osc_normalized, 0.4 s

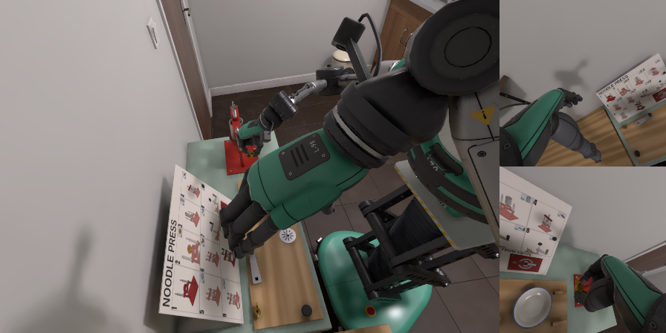R 502 -273 238, 0 0 -100, 86 -51 0, 5, tips 15 32 124, 16 60 125, 7 45 64, -10 42 58, -22 42 52. L 512 155 562, 0 0 -100, -100 0 0, 96, tips 15 12 123, 21 -106 124, 4 -106 125, -13 -107 122, -28 -104 102. Base. Camera 553 306 837, -4 -66 -75, -98 17 -9

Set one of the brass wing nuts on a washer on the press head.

[0.108, -0.540, 0.156, -0.003, -0.002, -0.125, 1.00, 0.000, 0.000, 0.000, 0.000, 0.000, 0.000, 0.000, 0.000, 0.000, 0.000, 0.000, 0.000, 0.000, 0.000, 0.000, 0.000, 0.000, 0.000, 0.000, 0.000, 0.000, -1.00, 0.000, 0.000, 0.000, 0.000, 0.000, 0.000, 0.000, 0.000, 0.000, 0.000, 0.000, 0.000, 0.000, 0.000, 0.000, 0.000, 0.000, 0.000]
